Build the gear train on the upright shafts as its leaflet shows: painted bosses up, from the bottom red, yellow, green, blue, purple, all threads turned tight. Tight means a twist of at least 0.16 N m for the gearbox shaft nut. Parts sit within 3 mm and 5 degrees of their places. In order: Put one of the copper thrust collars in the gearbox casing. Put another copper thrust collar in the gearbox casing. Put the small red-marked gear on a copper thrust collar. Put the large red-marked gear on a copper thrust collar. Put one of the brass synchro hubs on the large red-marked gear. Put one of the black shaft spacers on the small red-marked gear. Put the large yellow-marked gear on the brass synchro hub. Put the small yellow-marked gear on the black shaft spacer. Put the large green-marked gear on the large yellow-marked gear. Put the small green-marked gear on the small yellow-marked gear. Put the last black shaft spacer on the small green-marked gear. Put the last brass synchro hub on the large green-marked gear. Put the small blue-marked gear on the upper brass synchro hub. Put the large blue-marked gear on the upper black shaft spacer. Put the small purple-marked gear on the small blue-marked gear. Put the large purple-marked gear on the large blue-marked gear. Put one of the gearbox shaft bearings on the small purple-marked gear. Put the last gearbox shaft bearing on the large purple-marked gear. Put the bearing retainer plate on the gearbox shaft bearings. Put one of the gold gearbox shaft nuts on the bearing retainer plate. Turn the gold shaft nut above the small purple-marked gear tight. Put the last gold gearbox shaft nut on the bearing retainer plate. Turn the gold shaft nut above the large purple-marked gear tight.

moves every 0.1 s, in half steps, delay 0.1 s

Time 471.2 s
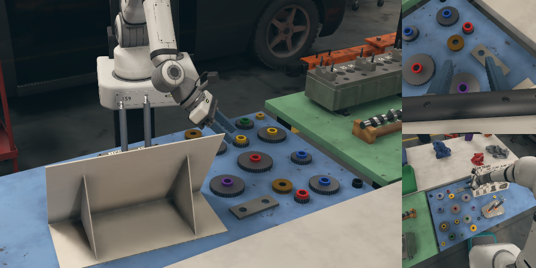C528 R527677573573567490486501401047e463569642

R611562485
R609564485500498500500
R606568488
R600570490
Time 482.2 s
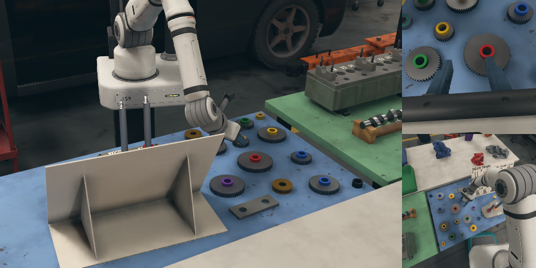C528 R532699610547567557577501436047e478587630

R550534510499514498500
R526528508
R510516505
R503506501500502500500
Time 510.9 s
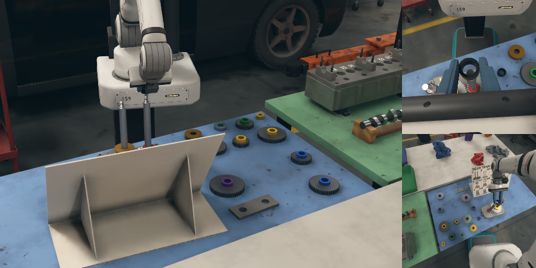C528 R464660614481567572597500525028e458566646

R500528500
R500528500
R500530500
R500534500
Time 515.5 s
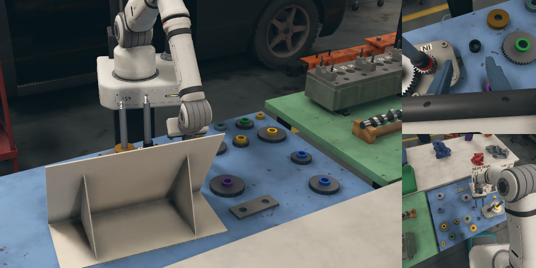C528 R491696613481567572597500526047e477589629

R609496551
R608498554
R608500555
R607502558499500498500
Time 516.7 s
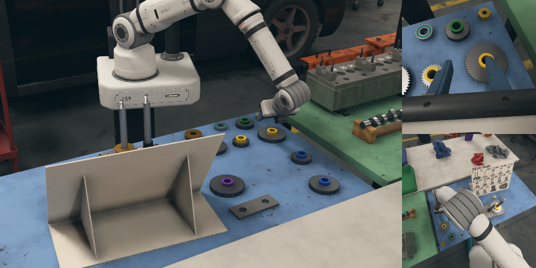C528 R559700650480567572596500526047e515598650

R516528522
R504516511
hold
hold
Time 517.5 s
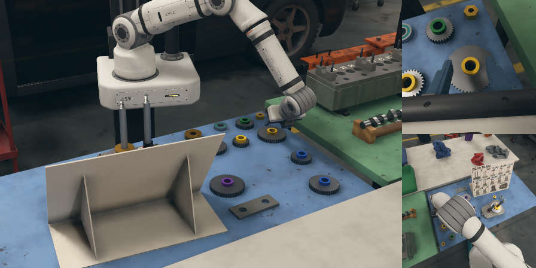C528 R563707656481567572597500526047e520603652

R495536517
R496528512
R499518509
R500508506
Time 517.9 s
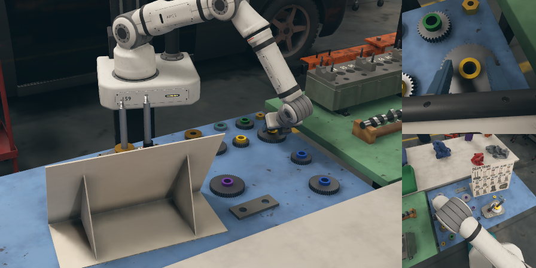C528 R563715659481567572597500526047e522607652

hold
hold
R500500500500500500469
hold
hold
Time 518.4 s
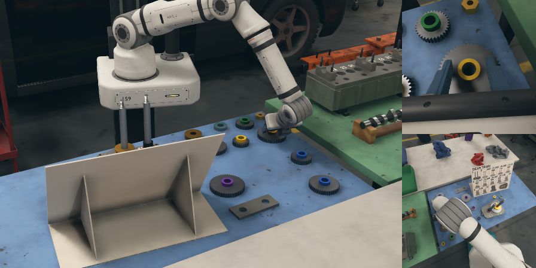C528 R563716660481567572597500526044e522607653

hold
hold
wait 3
R499482496
R493462492500498500500
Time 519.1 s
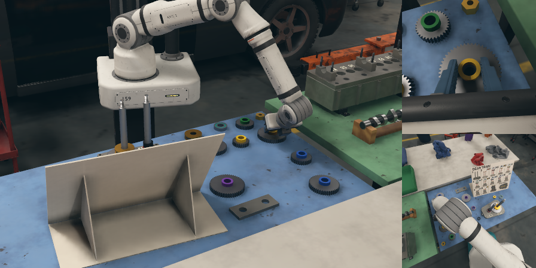C528 R563716660481567572597500526033e522607653

R474436481500496500500
R452418470502496499500
R429414461502494499500
R415416458500494500500
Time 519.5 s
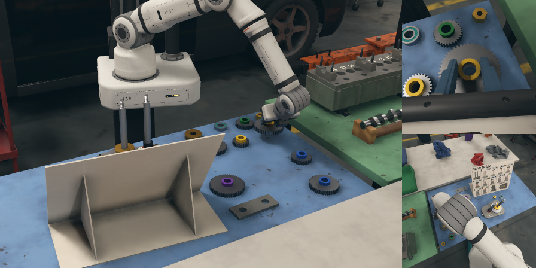C528 R557705656480567571596500528033e517598652

R408420456501494502500
R406422454503492501500
R405424453500492500500
R404424455500494500500
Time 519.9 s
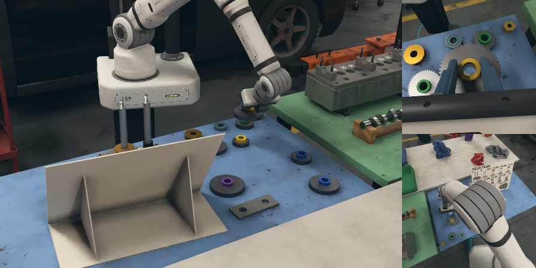C528 R538688646476567570595500532033e503584651

R402424456501494502500
R403426453503494501500
R403428453502494499500
R401428454500494500500
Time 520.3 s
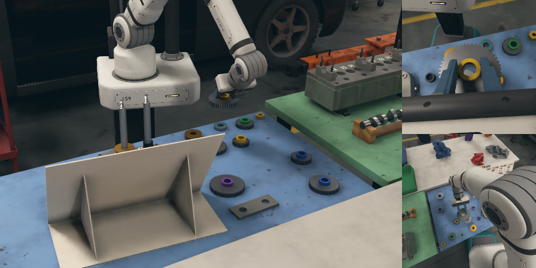C528 R517672636473567569593500536033e488573651

R401428454501492502500
R401432452501492502500
R398438451501492502500
R394442450503490501500
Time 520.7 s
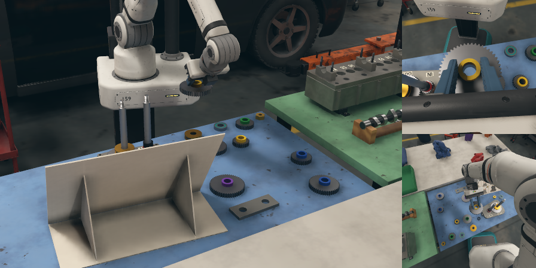C528 R496658626470567568591500541033e475566653

R391452449502488499500
R387464448500486500500
R383482450501484502500
R384496453501484502500
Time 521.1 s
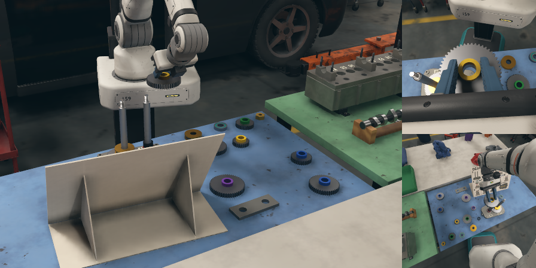C528 R472648614465567565588499548033e465563652

R400514461501484502500
R420528471500486500500
R447532482500488500500
R470528492
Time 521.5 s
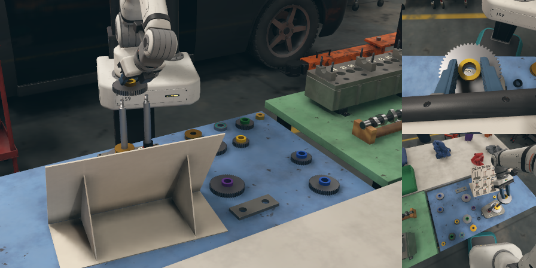C528 R451652606457567561582500558033e458564648

R489514498
hold
hold
R500506500503498501500
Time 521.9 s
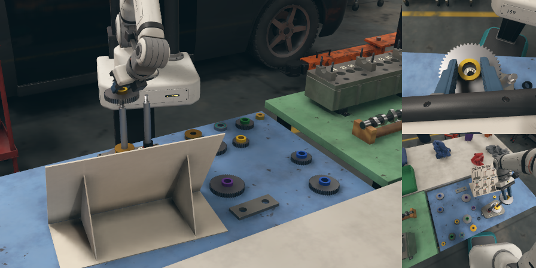C528 R447656605456567559580500560033e457565646

R498516501
R498524501
R501526502
R501528502
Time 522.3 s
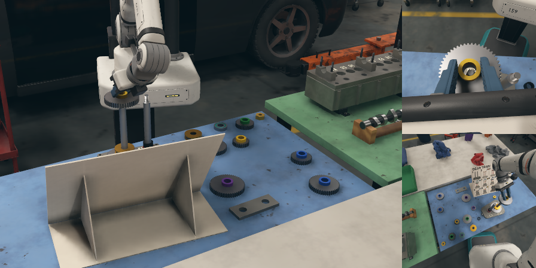C528 R446660605455567560580500561033e458567645

R502530499
R500538500
R500548500
R500564500
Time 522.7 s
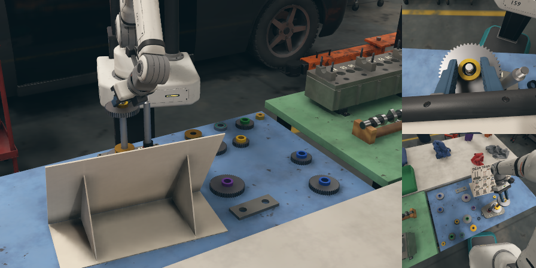C528 R447668605455567559580500561033e458570641

R500576500
R500580500
R502576499
R500562500
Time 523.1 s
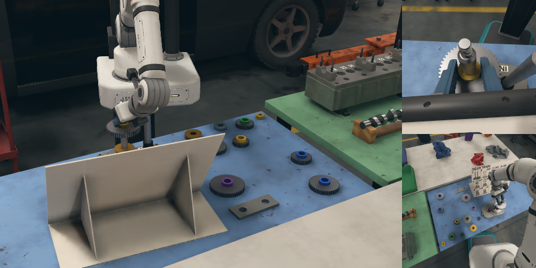C528 R447684605455566560580499560033e460578633

R500546500
R500528500
R502516499
R502504499
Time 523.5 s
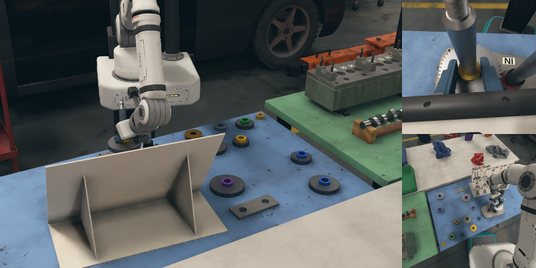C528 R446696605455566560580500560033e461584627

R500500500
hold
hold
R500496500
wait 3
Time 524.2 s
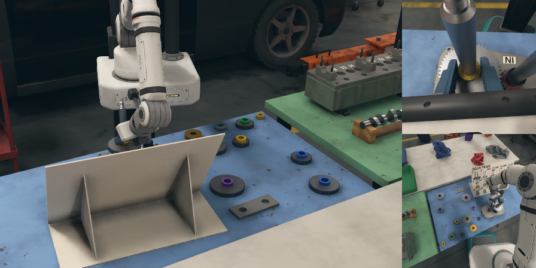C528 R446697605455567560580500561033e461585627

R500500500500500500510
R500500500500500500509
hold
hold
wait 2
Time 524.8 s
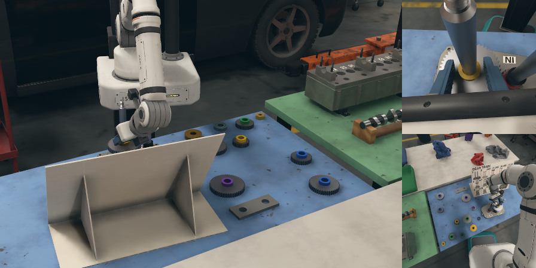C528 R446697605455566560580500561042e461585627

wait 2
R509490488
R522480479
R550476478
R575478484500500500506
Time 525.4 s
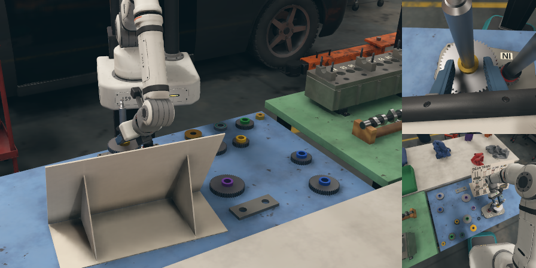C528 R450694602455567560580500560042e462585627

R600484501
R615492519
R617498533
R616502542
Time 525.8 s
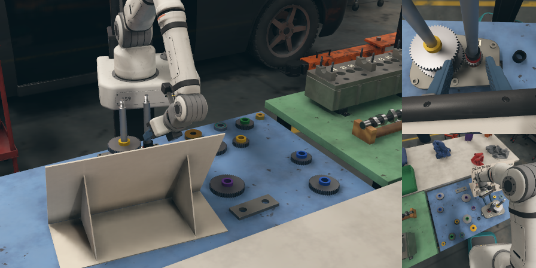C528 R473691604455566559579500561048e473586629

R615504549
R614504553
R613504556499500498500
R611506559
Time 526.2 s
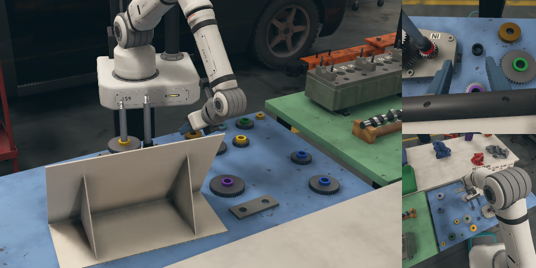C528 R498692615454566559579500561048e487587635

R610510561
R607514564
R605520565
R600528563
